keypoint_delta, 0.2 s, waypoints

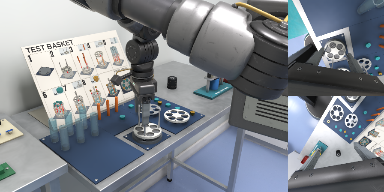R 141 227 1035, 1 100 0, -99 0 -14, 110. L -2 424 788, 0 100 0, -28 0 96, 73. Base. Camera 492, 0 42 91, 100 -1 0

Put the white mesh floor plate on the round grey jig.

R500500500 L500503500502500493498500508 B500500500
